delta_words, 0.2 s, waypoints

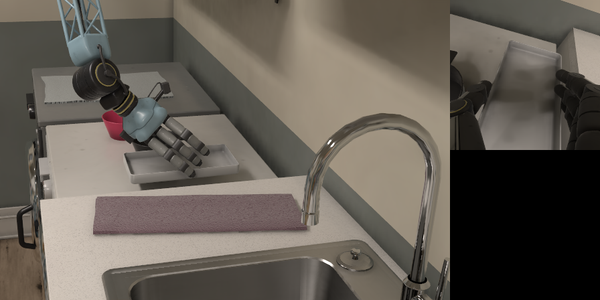R -81 645 1571, 70 69 20, 40 -14 -90, 118, tips 0 -74 177, 30 64 179, 0 67 179, -30 82 177. Camera 730, 1 38 93, 100 -3 0

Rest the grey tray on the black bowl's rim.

R left 4 up 35 away 8 tipaway 0 open 2t500501500i500503500m500504500r500491502
